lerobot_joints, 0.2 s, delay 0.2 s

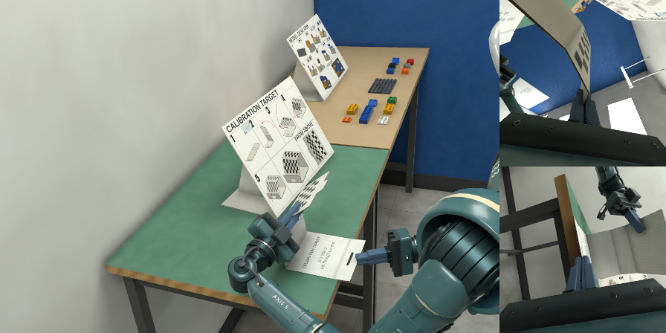R joints 14 27 -57 100 -131 2 -111, 428 56 6, 57 82 -9, 8 6 100, 1. L joints 20 18 5 82 -64 80 51, 516 176 166, 25 -94 22, 56 32 76, 1. Torso joints 422. Base. Camera -270 794 844, 74 -47 -48, -58 -81 -10
{"right_j1.pos": 14.3, "right_j2.pos": 26.5, "right_j3.pos": -56.6, "right_j4.pos": 100.3, "right_j5.pos": -131.1, "right_j6.pos": 1.8, "right_j7.pos": -110.6, "right_grip.pos": 1, "left_j1.pos": 20.3, "left_j2.pos": 18.0, "left_j3.pos": 5.4, "left_j4.pos": 81.6, "left_j5.pos": -64.2, "left_j6.pos": 80.3, "left_j7.pos": 50.9, "left_grip.pos": 1, "t1.pos": 421.8, "forward.pos": 0.0, "left.pos": 0.0, "turn_left.pos": 0.0}

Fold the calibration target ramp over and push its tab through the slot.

{"right_j1.pos": 14.3, "right_j2.pos": 26.5, "right_j3.pos": -55.4, "right_j4.pos": 101.3, "right_j5.pos": -130.7, "right_j6.pos": 5.1, "right_j7.pos": -110.0, "right_grip.pos": 0, "left_j1.pos": 20.8, "left_j2.pos": 19.7, "left_j3.pos": 4.1, "left_j4.pos": 82.8, "left_j5.pos": -69.4, "left_j6.pos": 84.1, "left_j7.pos": 29.0, "left_grip.pos": 0, "t1.pos": 421.8, "forward.pos": 0.1, "left.pos": -0.2, "turn_left.pos": 0.0}
